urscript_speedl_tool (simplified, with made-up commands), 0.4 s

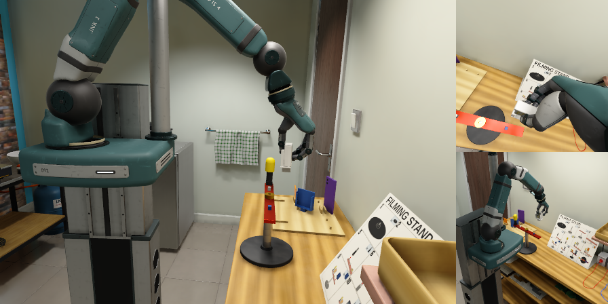R 163 153 713, -18 94 30, 87 29 -39, 16, tips 16 29 124, 24 57 125, 6 63 125. Base. Camera 511, 0 21 98, 100 -2 0

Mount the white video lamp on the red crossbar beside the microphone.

speedl(in_tool([0.004, 0.000, -0.001, 0.00, 0.00, 0.00]), a=5)
rq_move(251)
set_thumb([-0.003, 0.000, 0.000])
set_index([-0.001, -0.004, 0.000])
set_middle([0.003, 0.003, 0.002])
set_base([-0.001, 0.000, 0.494])
